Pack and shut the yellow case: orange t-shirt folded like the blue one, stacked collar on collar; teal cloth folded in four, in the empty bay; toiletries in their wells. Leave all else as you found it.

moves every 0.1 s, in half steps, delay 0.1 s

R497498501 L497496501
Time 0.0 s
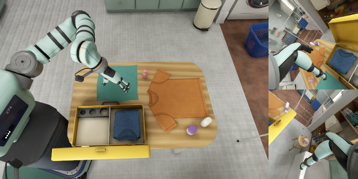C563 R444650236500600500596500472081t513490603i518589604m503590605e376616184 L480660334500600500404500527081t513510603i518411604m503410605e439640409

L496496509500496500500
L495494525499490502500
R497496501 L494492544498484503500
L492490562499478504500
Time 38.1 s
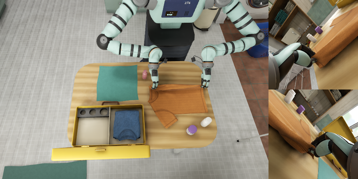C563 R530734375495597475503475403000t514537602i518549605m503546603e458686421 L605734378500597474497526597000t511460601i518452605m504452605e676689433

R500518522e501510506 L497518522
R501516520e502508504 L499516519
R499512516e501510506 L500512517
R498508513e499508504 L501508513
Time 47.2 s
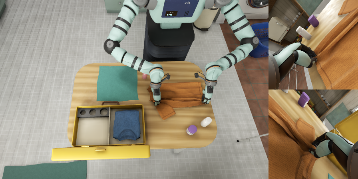C563 R534743354500600500502500400000t514536601i517549604m504549604e469688415 L606742358500600500497500600000t513460600i518450604m504450603e667690425

R500500507 L500500507m500510496
Ri498477489 Li500523489
Rt503528483m500490495
R501500503 Lt505474484
Rt503529482m500489495 Li500523488
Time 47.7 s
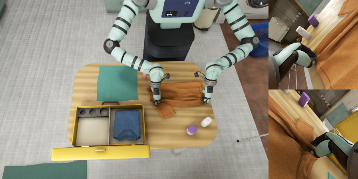C563 R534742355500600499502499400000t515536602i518549605m505549604e468688415 L606742359500600500497500600000t512460601i517450605m503451604e667690425

Ri498477488 Lt505474483m501510495
Rm499489495 Lt505474483i500524488
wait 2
Ri499476488
R499500502t504530482m501489495
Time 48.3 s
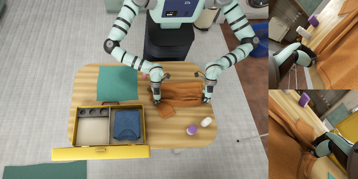C563 R534742355500600499503499400000t514536602i517548605m503548604e468688415 L606742359500600500497500600000t513460601i517450605m504451604e667690425

R498496503 L499496504
R498490506i499476487 L498490506
R500480507t504531481m500488495 L499482509
R499474512i499475487 L499474512
R499472516m501488494 L500470514
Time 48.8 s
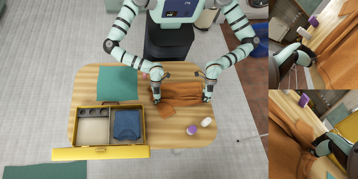C563 R534740356500600500502500400000t514536602i517549605m503548604e468687415 L606741359500600500497500600000t513460601i517450605m504451604e668690425

R500470517 L500470517t505473482
R499470519t504532480i499474486 L499470519
R498472521 L500472522
R499472523m499488494 L500474524m500511495
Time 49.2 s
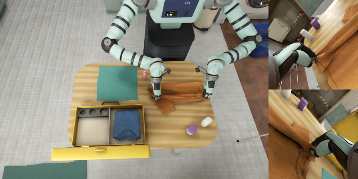C563 R534735359500600500502500400000t514535603i517548605m505547605e465685415 L606735363499600500497500600000t513460601i517450605m504451604e670687426

R499474526 L500474524
R499478526 L500476524
R499480523 L500480524
R499484519 L500486522
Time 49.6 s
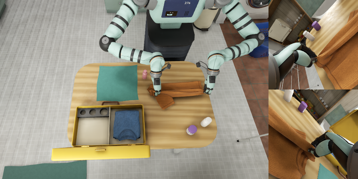C563 R533730364500600499502499400000t514536603i517548605m505547605e463683416 L606729368500600500497500600000t513460601i517450605m505451604e672685427

R500488514 L500488514
L500492507
R499496504
hold
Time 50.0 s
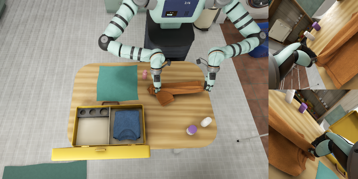C563 R533727367500600500502500400000t514535603i517548605m505547605e462682416 L606727371500600500497500600000t513460601i517450605m505451604e673684428

hold
R499500497 L499500497
R500504493 L500504490
R501510488 L501510484
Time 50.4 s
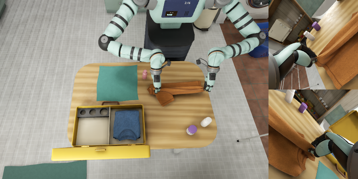C563 R533728367500600500502500400000t514535603i517548605m505547605e462682416 L606728370500600500497500600000t513460601i517450605m505451604e673685427

R500514486 L501514481
R501516484 L499516477
R502518482 L499518477
R501518481 L499520480
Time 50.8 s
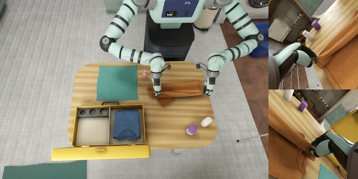C563 R534732363500600500502500400000t514535603i517548605m505547605e464684416 L606732365500600500497500600000t513460601i517450605m505451604e671686426

R501520484 L500522483
R500520486 L501522484
R500520486e511504495 L500522486
R499518487 L500522490500500500500
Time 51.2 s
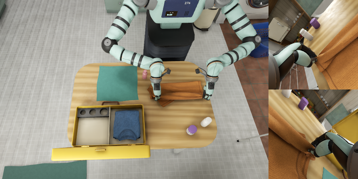C563 R534737358500600500502500400000t514535603i517548605m505547605e466686416 L606737361500600500497500600000t513460601i517450605m505451604e669689426

R500516490 L500520493
R502512494 L499516497503500499500e493500496
R501508496 L501512498
hold
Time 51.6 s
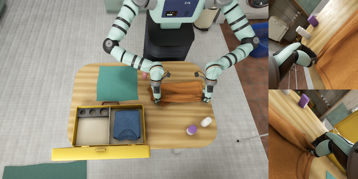C563 R534741356500600500502500400000t514535603i517548605m505547605e467687415 L606742359500600502497498600000t513460601i517450605m505451604e667690425

R500500500
hold
hold
hold
hold
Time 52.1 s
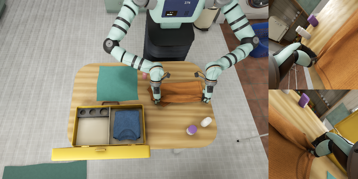C563 R534741356500600500502500400000t514535603i517548605m505547605e468687415 L606742359500600502497498600000t513460601i517450605m505451604e666690425

L500502500t504478487i499520490m499508496
L501502496t503482490i499518492m499507497
L501502496t502488495i499514495m499505498
L501502496t500502501i496504499m500501500
L501500496t499513503i495494501m500496501
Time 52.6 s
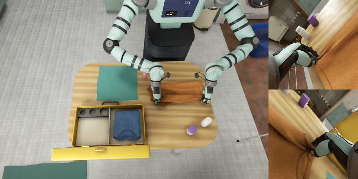C563 R534741356500600500502500400000t514535603i517548605m505547605e468687415 L606742358500600502497498600000t513460601i521453605m503451604e666690424

L502502497t501513503i498497500m500498501
L502502497t501518503i499492500m500493501
L501502498i499497500m500498500
L501502498t501521502i500493500m500494500
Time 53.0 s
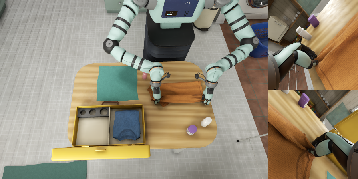C563 R534741356500600500502500400000t514535603i517548605m505547605e468687415 L606742356500600502497498600011t513469603i518447605m503446606e665690424

L501504498t501516501i500499500m500499499
L499504497t500520500i500494500m500494500
L499504497t500514500i500498500m500497500
L501504498t500516500i500494500m500493500
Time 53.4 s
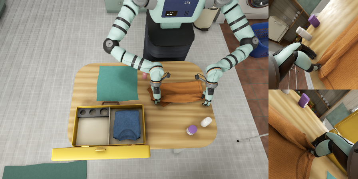C563 R534741356500600500502500400000t514535603i517548605m505547605e468687415 L606742355500600502497498600032t513486604i517441605m503441605e665689423

L501504498t500512500i500495500m500495500
L501502498t500512500i500494500m500494500
L501502498t500510500i500494500m500494500
L499502497i500495500
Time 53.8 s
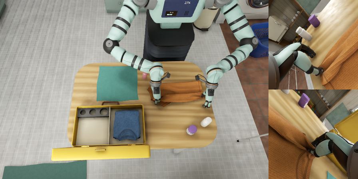C563 R534741356500600500502500400000t514535603i517548605m505547605e468687415 L606742354500600502497498600048t513496604i517436605m503435605e664689423

L499502497t500506500i500494500m500494500
L499502497t500503500m500496500
L501502498t500501500
Lt500498500
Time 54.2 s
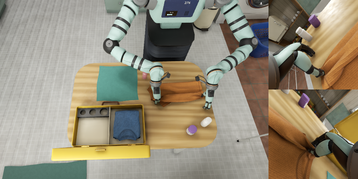C563 R534741356500600500502500400000t514535603i517548605m505547605e468687415 L606742352500600502497498600060t513502604i517429605m503429605e663689422

Lt500496500
Lt500494501
Lt500493501
Lt500492501
Lt500491500
Lt500490500
Lt500489500
hold
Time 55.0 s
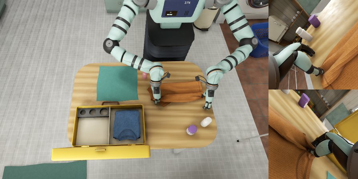C563 R534741356500600500502500400000t514535603i517548605m505547605e468687415 L606742352500600502497497600055t513497604i517429605m503429605e663689422

Lt500491500
hold
hold
L502502501
L502494501
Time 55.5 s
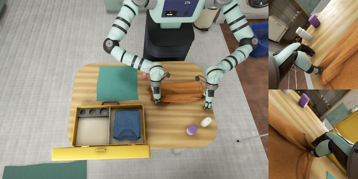C563 R534741356500600500502500400000t514535603i517548605m505547605e468687415 L606742352500600502497498600050t512491604i517429605m503429605e663689422

L503486502496500499500
L504476505t501497501
L504468508497500501500t500502501
L511466512t500505500
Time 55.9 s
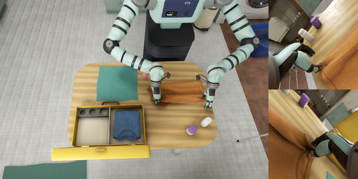C563 R534741355500600500502500400000t514535603i517548605m505547605e468687415 L607739353500600501497499600045t513487605i517429605m503429605e665688422

L518466517t500505500
L523468520
L529472522
L532478524500500500500
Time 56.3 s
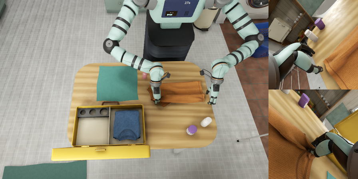C563 R534741356500600500502500400000t514535603i517548605m505547605e468687415 L611732356500600500497500600050t513492605i517429605m503429605e670685424

L532482524
L527486521
L520492516
L510496510
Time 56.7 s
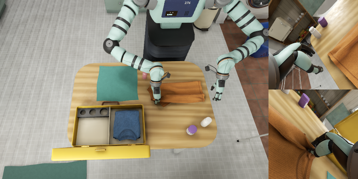C563 R534741356500600500502500400000t514535603i517548605m505547605e468687415 L618729361500600500497500600051t513492605i517429605m503429605e676682429

L502496504
hold
hold
L488500499i500501500
L478502497t500498500i500503500m500503500
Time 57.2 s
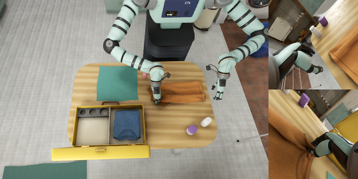C563 R534741356500600500502500400000t514535603i517548605m505547605e468687415 L619729361500600500497500600051t513492605i517429605m503429605e678681430

L470506494498500499500t500492499i500506500
L464512492t500499500i500502500m500502500
L462520491497500501500t500498500i500502500m500501500e470516480
L464524492t500490499i500507499m500505499
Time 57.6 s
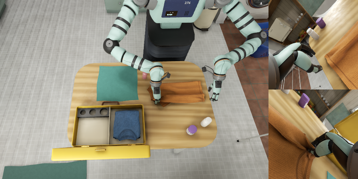C563 R534741356500600500502500400000t514535603i517548605m505547605e468687415 L611732359500600499497501600044t513488604i517433605m503431605e671685426

L472526495t500498500i500502500m500502500
L479528498t500494499i500504500m500503500
L488524499t500504500i500497500m500500501
L494518501i500498500
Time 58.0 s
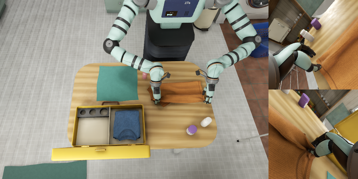C563 R534741356500600500502500400000t514535603i517548605m505547605e468687415 L606738358500600499497501600036t513484604i517437605m503434605e667688424

L496514502
L499510502
L499506502
L499504502
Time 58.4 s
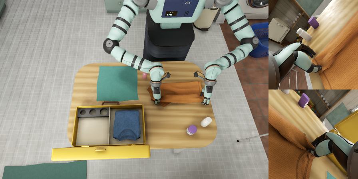C563 R534741356500600500502500400000t514535603i517548605m505547605e468687415 L605741358500600499497501600040t513487604i517435605m503434606e666690425

L501504503
L501504503
Lt500498500i500502500m500502499
Lt501494500i500504500m500503499
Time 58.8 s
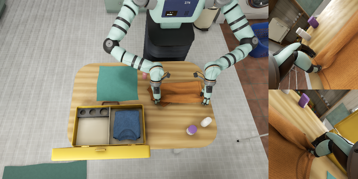C563 R534741356500600500502500400000t514535603i517548605m505547605e468687415 L605742358500600499497501600040t512486604i517435605m503434606e666691425

Lt500498500i500502500
Lt501492500i500504500m500503500
Lt501499500i500501500m500501500
L501504503t501494500i500503500m500501500
Lt502484497i500510498m500505499
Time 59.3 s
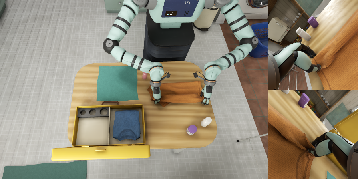C563 R534741356500600500502500400000t514535603i517548605m505547605e468687415 L605742358500600499497501600033t512484604i517439605m503438605e666691425

Lt500497500i500501500m500503500
Lt501489498i500507499m500504499
L501502503t501485496i500509498m500506499
Lt502483495i500512496m500506498
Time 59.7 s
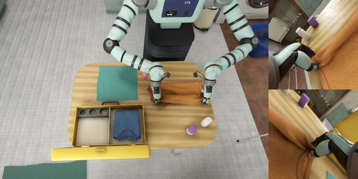C563 R534741356500600500502500400000t514535603i517548605m505547605e468687415 L605742358500600499497501600022t513477603i517444605m503441604e666691425

Lt502481493i500513495m500508498
L501500503t501491497i500507498m500505499
Lt500498500i500503500m500502500
Lt500501501i499501501m500501501
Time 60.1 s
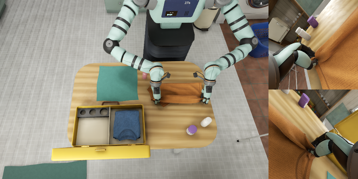C563 R534741356500600500502500400000t514535603i517548605m505547605e468687415 L605743358500600499497501600004t514466601i518451603m503448603e666691425

Lt500502502
Lt499503502i500499501m500500501
Lt499506503i500498501
L501500506t499508503i500496501m500499501
Lt499506502i500499501m500501501
Lt500499500i500503499m500501499
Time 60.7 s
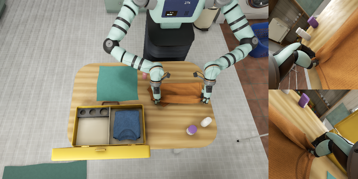C563 R534741356500600500502500400000t514535603i517548605m505547605e468687415 L605742358500600498497502600008t513468603i518449605m503447605e666691425

Lt500493498i500507498m500504499
Lt500492498i500507498
L501502503t501491497i500507498m500504499
L501502503t502483492i499512495m501506497
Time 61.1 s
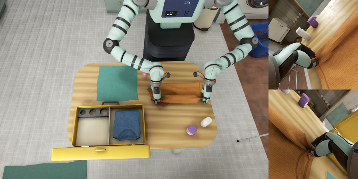C563 R534741356500600500502500400000t514535603i517548605m505547605e468687415 L605742359500600499497501600004t513467603i518452604m503449605e666691425

L502502504t503476488i499517492m501509496
Lt504471483i499521489m501511495
L501502503t504470482i500522489
Lm500510495
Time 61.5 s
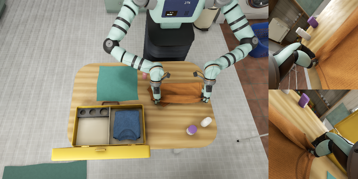C563 R534741356500600500502500400000t514535603i517548605m505547605e468687415 L605742359500600498497502600001t513465602i516452604m504451604e666691425

L501502506t505470481i500523488
Lm500511495
Lt504470481
L499502504500500500500i499524488
Lt504469481
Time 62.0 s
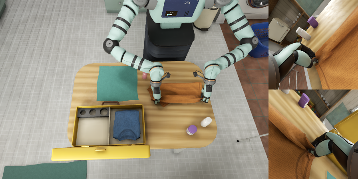C563 R534741356500600500502500400000t514535603i517548605m505547605e468687415 L605742359500600498497502600000t514465602i517452605m503452604e666691425

L501502503m501511495
L501502503i499524487
Lm500512495
hold
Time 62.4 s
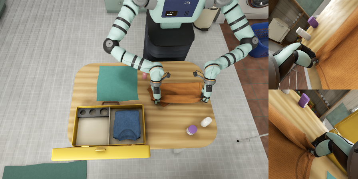C563 R534741356500600500502500400000t514535603i517548605m505547605e468687415 L605742359500600498497502600000t514465603i517452605m505452604e666691425

Lt504468480m500512494
R499492504 L499496504i499525487
R500484507 L500488507503500499500
R499478512 L500478510
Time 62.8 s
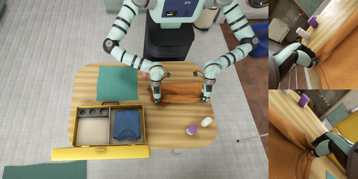C563 R534740356500600500502500400000t514535603i517548605m505547605e468687415 L605742360500600499497501600000t514465603i517452605m504452604e666691425

R499472516 L500470510i499525486m500512494
R499468519 L500466514
R499466519 L499464519
R499464519 L500464522502500501500
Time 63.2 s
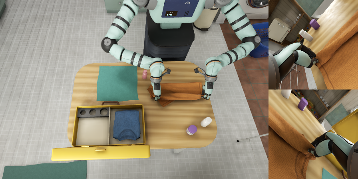C563 R534735359500600500502500400000t514535603i517548605m505547605e466685415 L605736362500600499497501600000t514465603i517453605m503453604e668689425

R500466522 L500464522t504467479
R499466523 L501464523
R499466523 L500466524
R499468523 L499468526
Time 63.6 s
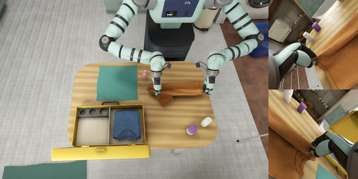C563 R533727364500600499502499400000t514535603i517548605m505547605e463682416 L605728367499600500497500600000t514465603i517453605m503453604e671686426

R498470525 L500468524e509480497
R499470526 L500468524
R499470526 L499468526
R499470526 L500468529
